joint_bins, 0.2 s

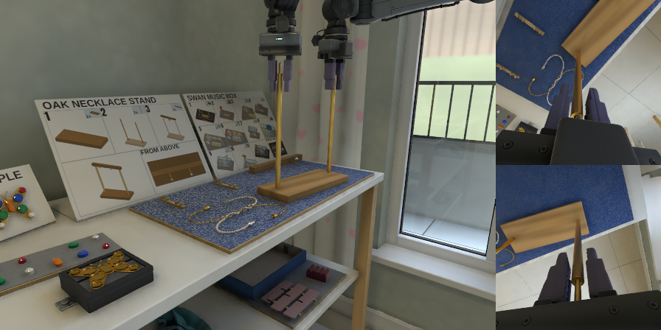R joints -38 11 -13 128 -41 -88 -115, 172 -159 1093, 0 0 -100, -13 -99 0, 24. L joints 61 16 -117 118 -72 -41 133, 181 71 1093, 0 0 -100, -86 -51 0, 24. Torso joints 781. Base. Camera -369 731 1108, 69 -69 -24, -71 -71 0

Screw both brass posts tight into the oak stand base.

128 129 128 128 128 128 128 0 128 128 128 128 128 128 129 0 128 128 128 128
